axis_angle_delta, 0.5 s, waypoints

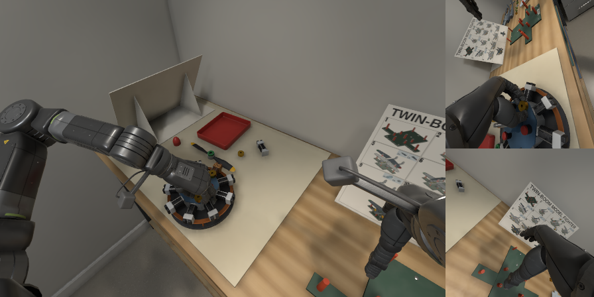R 527 -231 1075, 0 0 -100, 100 0 0, 96, tips 15 -12 123, 21 106 124, 4 106 125, -13 107 122, -28 104 102. L 443 127 938, 18 15 -97, -49 87 4, 18, tips 14 -27 124, 24 -60 126, 6 -60 126, -10 -40 65, -21 -39 59. Base. Camera 282 -156 1398, 51 53 -68, 67 -74 -8

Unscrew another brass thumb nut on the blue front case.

right position: 0.0 0.0 0.0
left position: 0.1 -0.1 0.0; rotation: -0.01 -0.04 1.00 52.1; gripper: 0.2; thumb: 0.1 -0.9 -0.2; index: -0.1 0.5 -0.1; middle: 0.0 0.6 -0.2; ring: 0.0 0.0 -0.4; little: 0.1 0.0 -0.4
base: 0.0 0.0 0.0
